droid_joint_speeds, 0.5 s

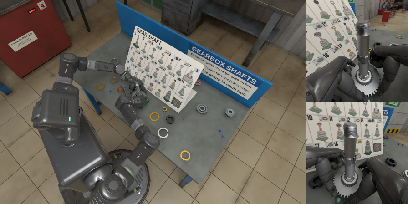R joints 52 -17 -92 72 6 -82 130, 415 250 839, 21 45 -87, 90 -43 0, 68, tips 13 -10 123, 13 100 125, 6 45 63, -10 42 56, -22 42 50. L joints 56 68 -83 89 125 -33 -26, 435 289 838, -21 -45 -87, -91 42 0, 67, tips 13 11 123, 12 -97 125, 6 -45 63, -10 -43 56, -22 -41 51. Torso joints 337. Base. Camera 124 -353 1924, 28 42 -86, 82 -57 -1

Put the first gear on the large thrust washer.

[0.00, 0.00, 0.00, 0.00, 0.00, 0.00, 0.00, 0.35, -0.001, 0.010, 0.000, -0.002, 0.006, -0.003, 0.000, 0.000, 0.000, 0.000, 0.000, 0.000, 0.000, 0.000, 0.000, 0.00, 0.00, 0.00, 0.00, 0.00, 0.00, 0.00, 0.46, 0.000, -0.011, 0.001, 0.000, 0.000, 0.000, 0.000, 0.000, 0.000, 0.000, 0.000, 0.000, 0.000, 0.000, 0.000, 0.000, 0.000, 0.000, 0.000]
